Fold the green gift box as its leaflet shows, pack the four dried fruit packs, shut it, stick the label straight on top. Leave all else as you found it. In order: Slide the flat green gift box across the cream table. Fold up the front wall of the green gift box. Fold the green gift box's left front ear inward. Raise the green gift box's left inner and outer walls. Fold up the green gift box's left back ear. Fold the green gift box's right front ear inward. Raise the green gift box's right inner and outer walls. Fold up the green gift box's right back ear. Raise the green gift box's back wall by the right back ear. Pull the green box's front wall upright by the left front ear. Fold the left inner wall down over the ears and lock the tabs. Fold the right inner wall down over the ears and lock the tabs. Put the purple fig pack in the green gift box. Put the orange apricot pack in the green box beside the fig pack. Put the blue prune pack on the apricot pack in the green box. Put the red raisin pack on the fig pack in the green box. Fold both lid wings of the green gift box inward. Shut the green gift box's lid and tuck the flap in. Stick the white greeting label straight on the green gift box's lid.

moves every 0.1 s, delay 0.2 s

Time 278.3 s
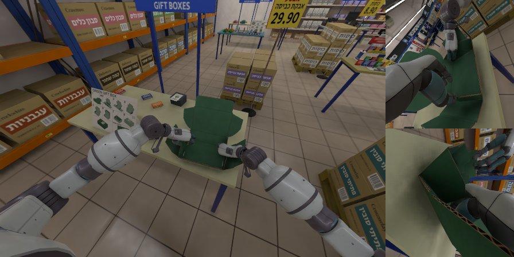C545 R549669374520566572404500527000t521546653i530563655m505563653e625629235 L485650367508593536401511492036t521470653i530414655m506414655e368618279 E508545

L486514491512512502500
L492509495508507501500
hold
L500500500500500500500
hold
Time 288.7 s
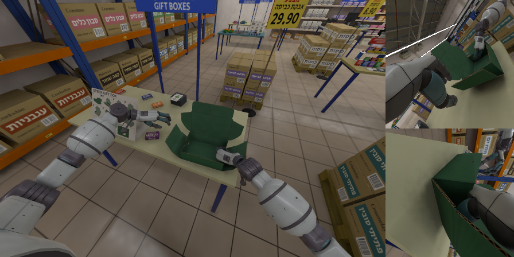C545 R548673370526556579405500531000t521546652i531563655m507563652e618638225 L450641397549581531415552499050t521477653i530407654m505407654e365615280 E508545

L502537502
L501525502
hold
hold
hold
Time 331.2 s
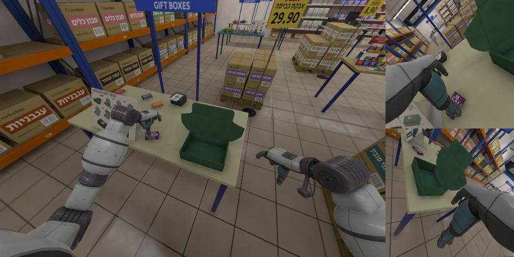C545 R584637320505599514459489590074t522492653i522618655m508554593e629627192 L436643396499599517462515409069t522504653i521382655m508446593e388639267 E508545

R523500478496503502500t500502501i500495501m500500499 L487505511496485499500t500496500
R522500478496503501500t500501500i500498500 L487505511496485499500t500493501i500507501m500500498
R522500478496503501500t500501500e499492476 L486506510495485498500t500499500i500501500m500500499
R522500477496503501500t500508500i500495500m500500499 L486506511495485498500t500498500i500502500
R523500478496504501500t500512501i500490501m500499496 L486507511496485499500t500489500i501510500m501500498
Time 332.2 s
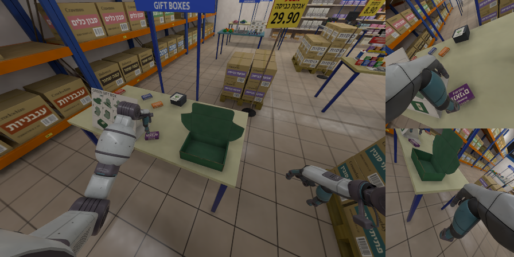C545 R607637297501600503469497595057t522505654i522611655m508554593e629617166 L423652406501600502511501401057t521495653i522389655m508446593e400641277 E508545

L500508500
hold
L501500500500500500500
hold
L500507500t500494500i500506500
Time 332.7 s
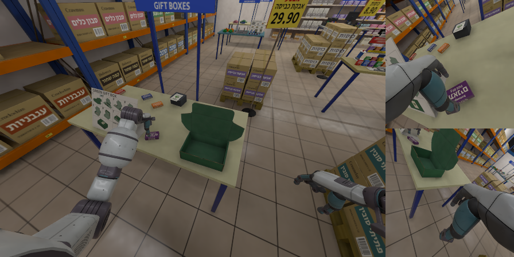C545 R612637292500600500471500596058t522504654i522612655m508554593e628615161 L422659407501600502513501401059t522496653i522387654m508446593e402642275 E508545

L501518501499501500500t500493500i500507500
L501528501t500493500i500507500
L501528502t500494500i500507500
L501525501t500495500i500507500
L501522500t500495500i500506500
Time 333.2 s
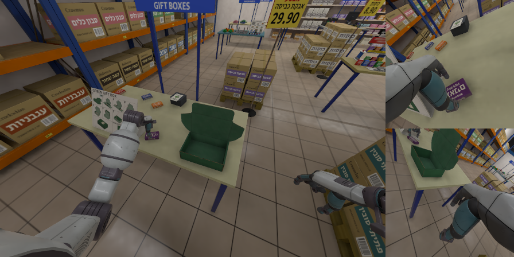C545 R612637292500600500471500596058t522504654i522612655m508554593e628615161 L423667407501600500512500401048t522489653i522395654m508446593e402643274 E508545

L500517500t500496500i500505500
Lt500496500i500505500
L500502500t500496500i500505500
Lt500496500
Lt500499500i500501500
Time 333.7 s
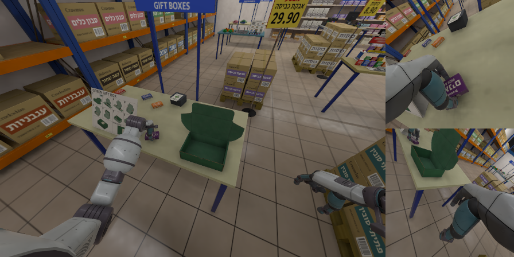C545 R612637292500600500471500596058t522504654i522612655m508554593e628615161 L423675407501600500512500401038t522483653i522404654m508446593e404645272 E508545

Lt500495500i500505500m500500498
Lt501490499i501510499m501501496
Lt500489499i501511499
Lt501488499i502512499m500500496
Lt501488499m500500496
Li501512499m500500496
Lm500500496
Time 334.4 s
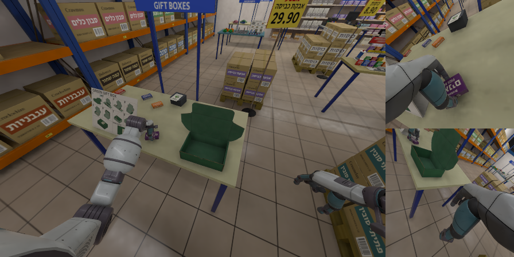C545 R612637292500600500471500596058t522504654i522612655m508554593e628615161 L423675407501600501512500401034t521481653i522406654m509447589e404645271 E508545

hold
Lm500500496
L500494500
L500481500m500499497
L499470500
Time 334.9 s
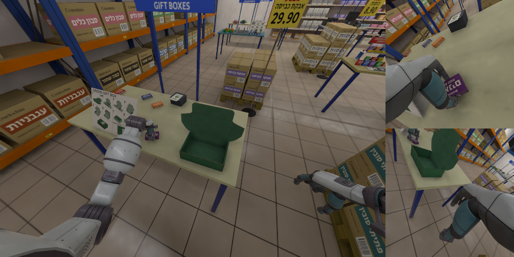C545 R612637292500600500471500596058t522504654i522612655m508554593e628615161 L423675407501600501512501401034t522481653i521406655m509446583e404645271 E508545

L499466500
L500474500m500499498
L500486500
hold
hold
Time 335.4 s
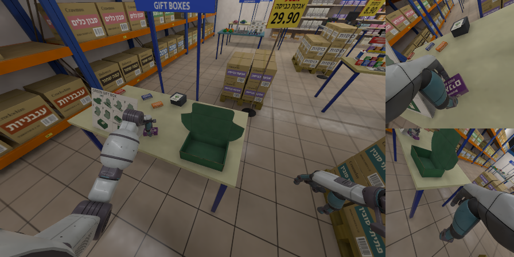C545 R612637292500600500471500596058t522504654i522612655m508554593e628615161 L423662407501600501512501401035t522481653i521406655m509445580e402643274 E508545

hold
R500500500 L515483494500502500500
L530467488500505500500
L543459483500506500500
L546467480500507500500
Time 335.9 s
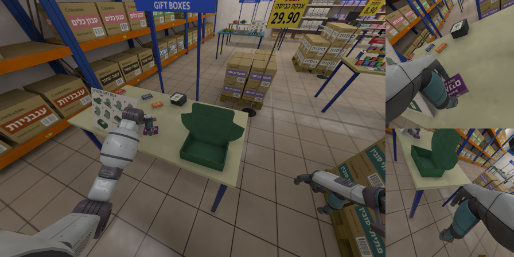C545 R612637292500600500471500596058t522504654i522612655m508554593e628615161 L427658405501600501510501401035t522481653i521406655m509445578e403643275 E508545

L550477478500508500500
L552485477499509500500
L554492476499509500500
L554494476500510500500
L555497475500510500500
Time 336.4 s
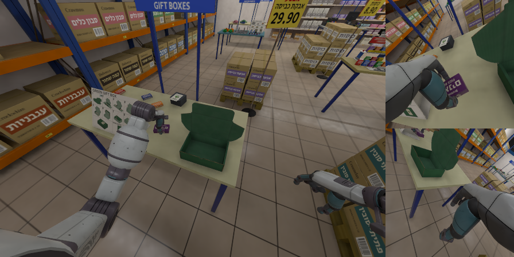C545 R612637292500600500471500596058t522504654i522612655m508554593e628615161 L450645395500600501497501400035t522481653i521406655m509445578e408644276 E508545

L555496475499510500500
L554496475499509500500
L554496476500509499500
L553498476500509499500
L553501477499510500500
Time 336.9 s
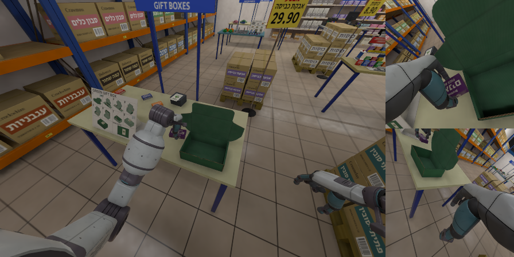C545 R612637292500600500471500596058t522504654i522612655m508554593e628615161 L477643382500600501481501402035t522481653i521406655m509445578e417647275 E508545

L548510481499509500500
L541523487500507500500
L527536495500504499500
L515541502500502499500
L505541505
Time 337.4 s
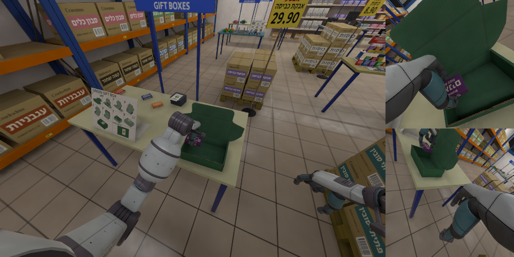C545 R612637292500600500471500596058t522504654i522612655m508554593e628615161 L501649373500600501467501406035t522481653i521406655m509445578e427650274 E508545

L502538506e491502491
L500531505t500488498m500499500e489500495
L499527504
L500523501
L500519500
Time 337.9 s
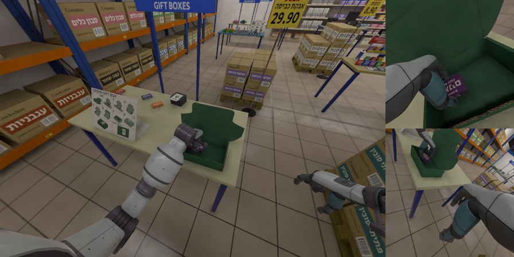C545 R612637292500600500471500596058t522504654i522612655m508554593e628615161 L504667375500600500466500406035t522481653i521406655m509444578e426652269 E508545

L500511500
hold
hold
hold
hold
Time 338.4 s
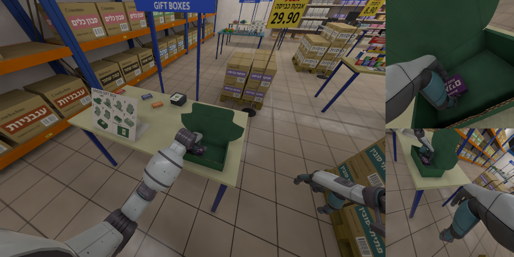C545 R612637292500600500471500596058t522504654i522612655m508554593e628615161 L504674375501600501466501406036t521481653i521406655m509444578e425653266 E508545

hold
L500499500
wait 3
Lt500494499i501506499
Lt500499500i500501500
L500499499t500501500i500499500
hold
Lt500501500i500499500
Lt500501500i500499500
Lt500505500i500495500m500500501
Lt500508500i500491500m500501506
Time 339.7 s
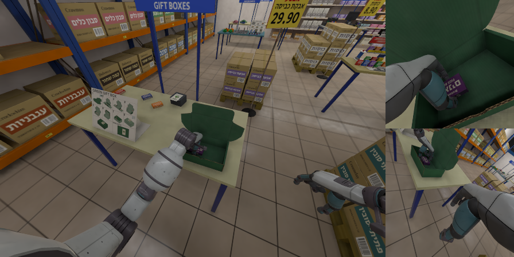C545 R612637292500600500471500596058t522504654i522612655m508554593e628615161 L504673375501600501466501406039t521483653i521404655m509444578e425653266 E508545

Li500491500m500500507
Lt500503500m500500507
Li500499499m500500507
Lm500501506
Lm500501505
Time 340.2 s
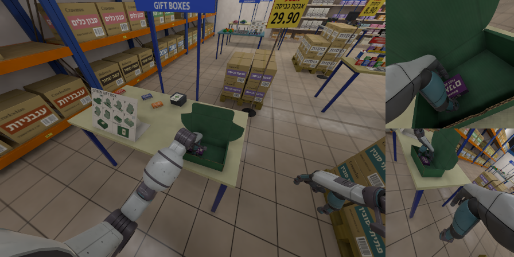C545 R612637292500600500471500596058t522504654i522612655m508554593e628615161 L504673375501600501466501406051t521490653i521394655m509444586e425653266 E508545

Lm500501503
L500499500
Li500500501
L500491500
L500478499
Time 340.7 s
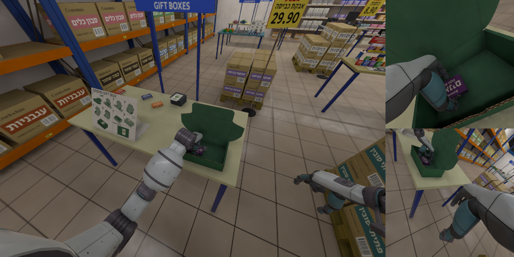C545 R612637292500600500471500596058t522504654i522612655m508554593e628615161 L504673375501600501466501406049t521490653i521395654m509446593e425653266 E508545

L497466497
L493463494
L483466490
L471471486
L459479482
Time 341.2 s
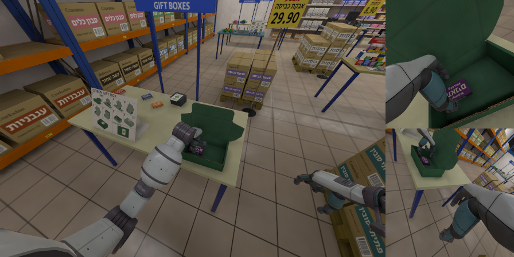C545 R612637292500600500471500596058t522504654i522612655m508554593e628615161 L502660373501600501466501406049t521490653i521395655m509446593e425651269 E508545

L453485479
L449489479
L448490478
L448491478
L448491478
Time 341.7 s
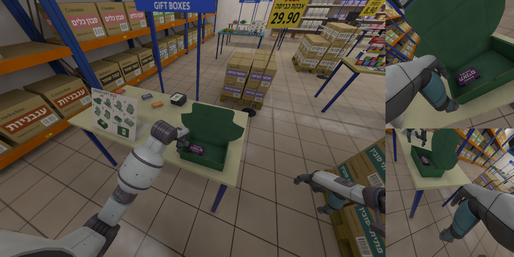C545 R612637292500600500471500596058t522504654i522612655m508554593e628615161 L481651364501600501466501406049t521490653i521395655m509446593e410650262 E508545

L448491478
L448491478
L449491478
L449491478
L449490477
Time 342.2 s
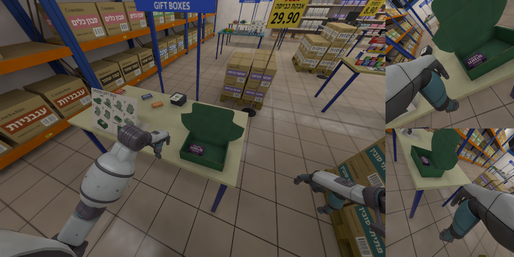C545 R612637292500600500471500596058t522504654i522612655m508554593e628615161 L455646353501600501466501406049t521490653i521395655m509446593e390646248 E508545

L449491477
L449491478
L449491478
L448491478e476481462
L449491478e481483461
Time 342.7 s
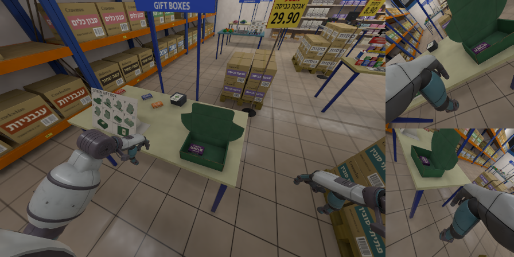C545 R612637292500600500471500596058t522504654i522612655m508554593e628615161 L429641342501600501466501406049t521490653i521395655m509446593e372638230 E508545

L460492482500500501500e488487470
L479496491
L495500498
hold
hold
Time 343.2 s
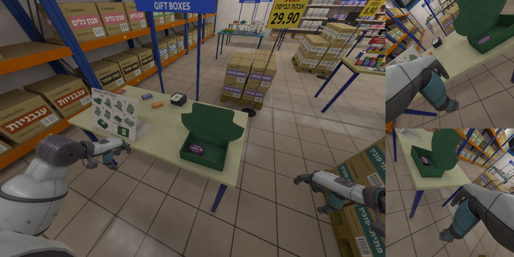C545 R612637292500600500471500596058t522504654i522612655m508554593e628615161 L411637334501600501466502406049t521490653i521395655m509446593e364630214 E508545

hold
hold
hold
B501502500
B502504500
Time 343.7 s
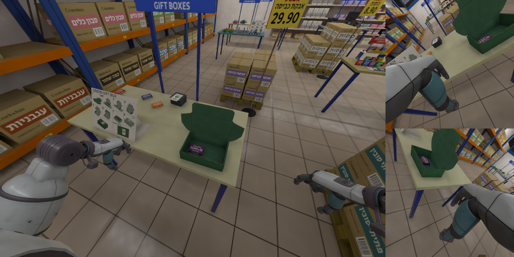C545 R612637292500600500471500596058t522504654i522612655m508554593e628615161 L411637334500600501466501406049t521490653i521395655m509446593e363630214 E508545

B503506500
B504508499
L499500500 B505510499
B506513499
B506515500
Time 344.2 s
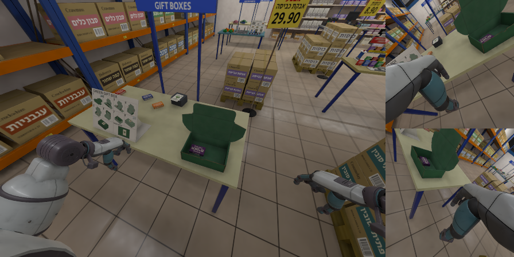C545 R612637292500600500471500596058t522504654i522612655m508554593e628615161 L411637334500600501466501406049t521490653i521395655m509446593e364630213 E508545

B507517500
B508518500
B510520499
B510522499
B511524499
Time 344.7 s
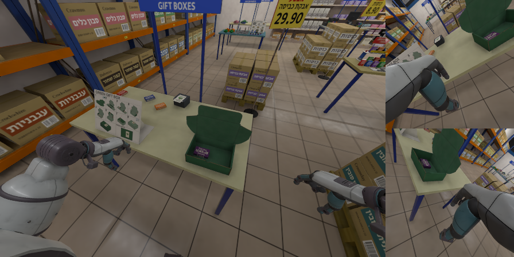C545 R612637292500600500471500596058t522504654i522612655m508554593e629615160 L411637334500600501466501406049t521490653i521395655m509446593e364630213 E508545

B512526499
B513528499
B513530499
B514531499
B515532499
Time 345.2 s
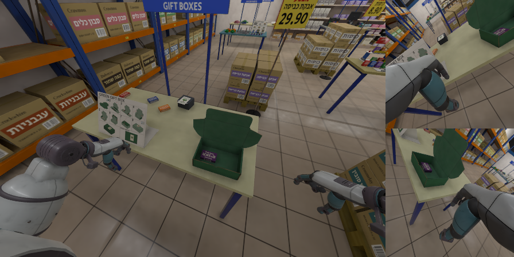C545 R612637292500600500471500596058t522504654i522612655m508554593e629615160 L411637334500600501466501406049t521490653i521395655m509446593e365630213 E508545

B516534499
B516535499
B516537499
B517538499
B518539499
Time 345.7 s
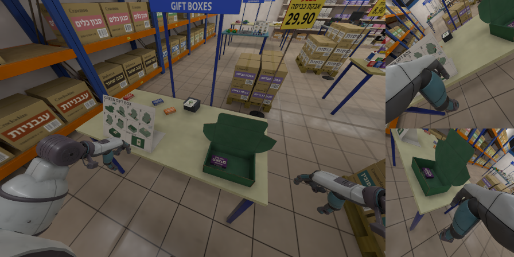C545 R612637292500600500471500596058t522504654i522612655m508554593e629615160 L411637334500600501466501406049t521490653i521395655m509446593e365630213 E508545

B518539498
B519540498
B519541498
B519542499
B519543499
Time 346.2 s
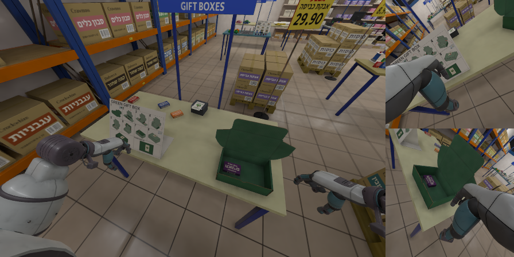C545 R612637292500600500471500596058t522504654i522612655m508554593e630615160 L411637334500600501466501406049t521490653i521395655m509446593e365630212 E508545

B520544499
B520544498
B520544498
B520544499
B520544499
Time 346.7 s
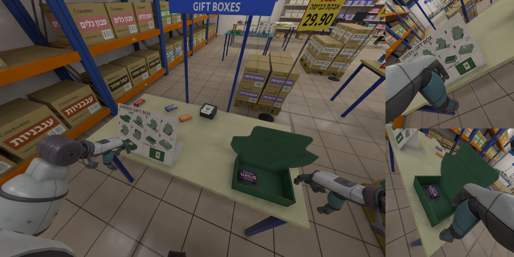C545 R612637292500600500471500596058t522504654i522612655m508554593e630615160 L411637334500600501466501406049t521490653i521395655m509446593e365630212 E508545

B520544499
B520544498
B520544498
B520543498
B520543499
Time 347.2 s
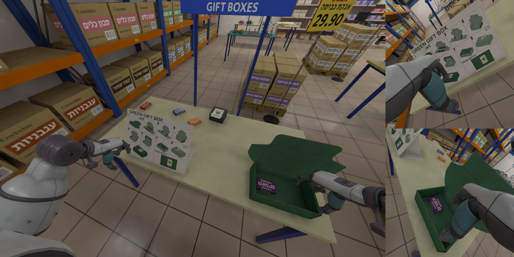C545 R612637292500600500471500596058t522504654i522612655m508554593e630615160 L411637334500600501466501406049t521490653i521395655m509446593e365630212 E508545

B519542499
B519541499
B519541499
B519540499
B518539498
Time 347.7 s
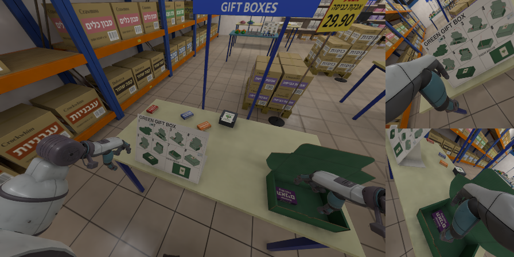C545 R612637292500600500471500596058t522504654i522612655m508554593e630615160 L411637334501600501466501406049t521490653i521395655m509446593e365630213 E508545

B517538498
B516537499
B516536499
B516534499
B515533499
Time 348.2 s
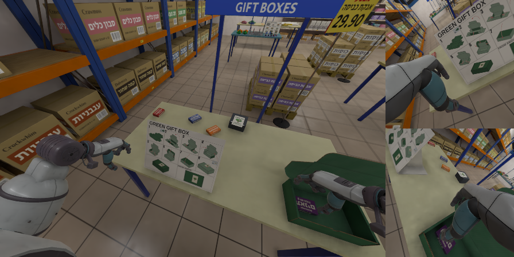C545 R612637292500600500471500596058t522504654i522612655m508554593e630615160 L411637334500600501466501406049t521490653i521395655m509446593e365630213 E508545

B514531499
B514530499
B513528499
B512526499
B511525499
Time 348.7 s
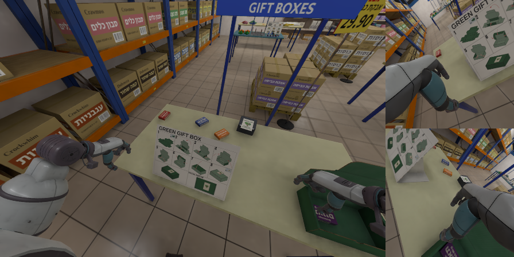C545 R612637292500600500471500596058t522504654i522612655m508554593e629615160 L411637334500600501466501406049t521490653i521395655m509446593e365630213 E508545

B511523499
B510521499
B509519499
B507517500
B507515500
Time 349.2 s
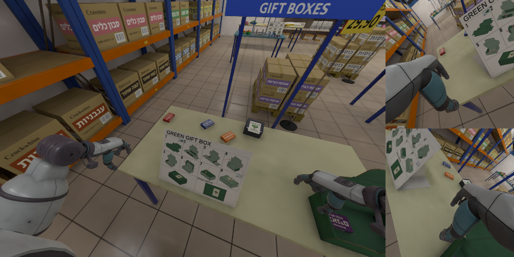C545 R612637292500600500471500596058t522504654i522612655m508554593e629615160 L411637334501600501466501406049t521490653i521395655m509446593e364630213 E508545

B506513500
B505511499
B504509500
B503507500
B502504500
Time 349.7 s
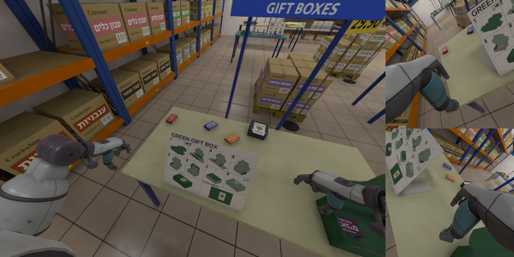C545 R612637292500600500471500596058t522504654i522612655m508554593e628615160 L411637334501600501466501406049t521490653i521395655m509446593e364630213 E508545

B501502499
hold
hold
hold
hold
